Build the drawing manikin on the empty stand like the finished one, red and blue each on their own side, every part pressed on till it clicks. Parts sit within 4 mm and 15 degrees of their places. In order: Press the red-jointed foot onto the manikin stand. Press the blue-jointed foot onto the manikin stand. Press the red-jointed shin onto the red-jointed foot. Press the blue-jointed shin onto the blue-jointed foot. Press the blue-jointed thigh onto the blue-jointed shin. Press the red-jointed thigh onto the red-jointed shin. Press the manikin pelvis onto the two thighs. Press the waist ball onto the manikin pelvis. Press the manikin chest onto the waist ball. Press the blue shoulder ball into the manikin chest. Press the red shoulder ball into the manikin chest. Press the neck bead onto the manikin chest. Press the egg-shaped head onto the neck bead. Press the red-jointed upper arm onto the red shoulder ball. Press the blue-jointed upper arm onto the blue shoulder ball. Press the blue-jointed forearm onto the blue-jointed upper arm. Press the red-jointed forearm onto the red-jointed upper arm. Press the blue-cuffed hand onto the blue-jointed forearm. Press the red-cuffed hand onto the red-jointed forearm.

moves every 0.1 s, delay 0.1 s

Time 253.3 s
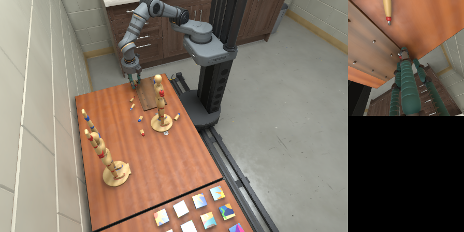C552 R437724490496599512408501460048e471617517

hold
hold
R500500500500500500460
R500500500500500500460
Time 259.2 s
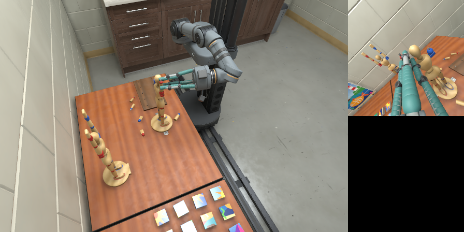C552 R487647404401508489488493599025e539629466

hold
R500501500
hold
hold
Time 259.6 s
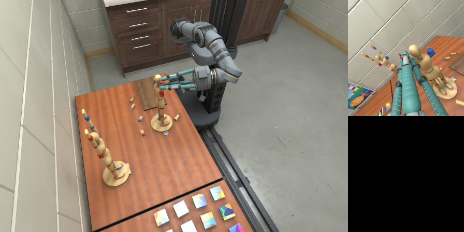C552 R488647405401508489488493599025e539629466

hold
R500502500
R500504500
R500505500
R500505500501500499500
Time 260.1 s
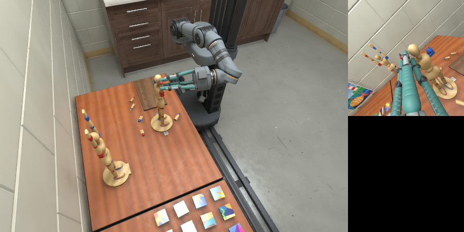C552 R488648404401507489488493599025e539630466

R500507500
R499510500501501498500
R499512501502501497500
R499513501
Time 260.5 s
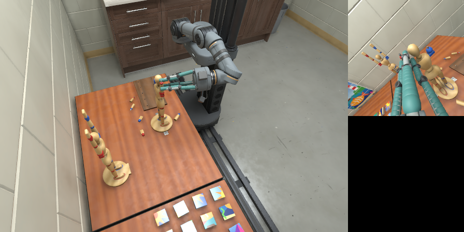C552 R488648404401507488488493599025e539630466

hold
hold
R499508501
R499504502501501498500
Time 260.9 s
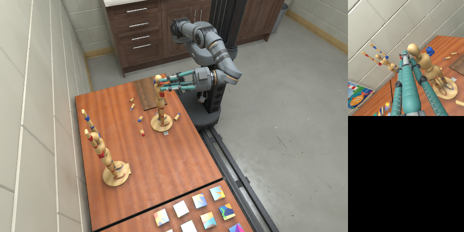C552 R488648404401507488488492599025e539630466

R499501501500501499500
R499499501
hold
R500499500500500500500
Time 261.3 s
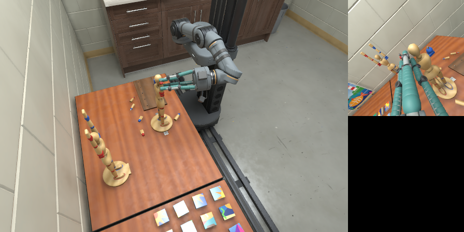C552 R487648404401508489488492599025e539629466

hold
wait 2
R500498500
hold
hold
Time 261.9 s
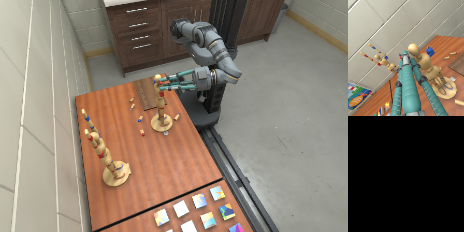C552 R487648404401509489488492599025e539629466

hold
R500498500499500501516
hold
hold
hold
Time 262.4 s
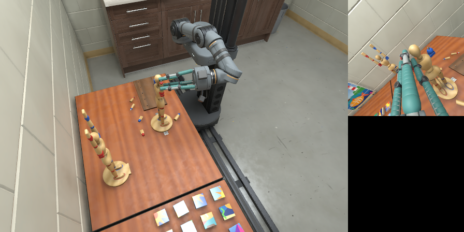C552 R487647404401508489488493599038e539629466

hold
hold
R502501501
R505501501
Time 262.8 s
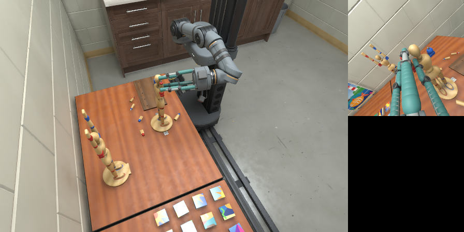C552 R488648405401508489489493599041e539629466

R511499501501500500500
R518497502
R521498504505500498500
R520501506512500496500
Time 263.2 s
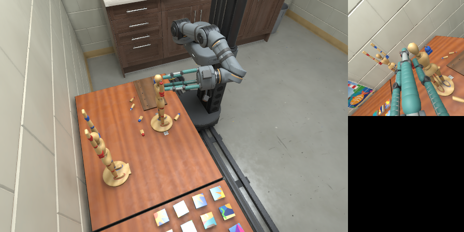C552 R494647405401509489488489599041e543628466

R514508506520501494500
R508516506527500493500
R504521507531499491500
R502522508533498489500e499494495
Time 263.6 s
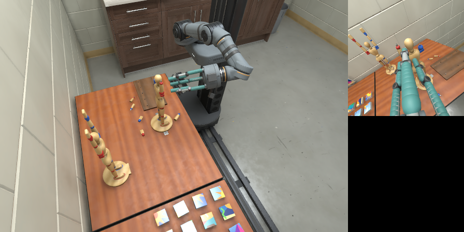C552 R499653408403522495485456588041e546623464

R502522508532497487500e497495495
R502523508531495486500
R503523508531493485500
R503524508530492484500
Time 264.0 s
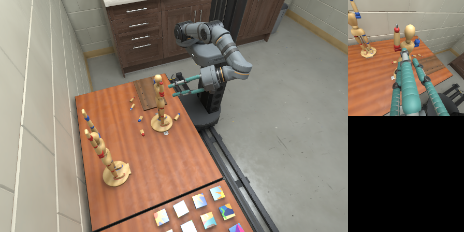C552 R500663412409542504468425557041e544621462

R503524508529490483500
R503525508527489482500
R503525508526487481500
R503525508524486480500
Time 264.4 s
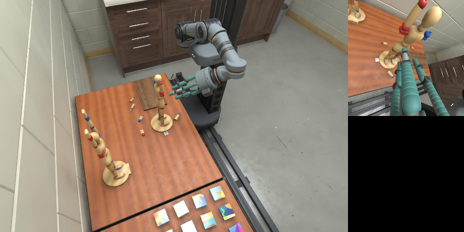C552 R501674415422561512441421517041e540618461

R503525509523485478500
R504526509521483477500
R503526508518481477500e477499507
R504526508516480476500
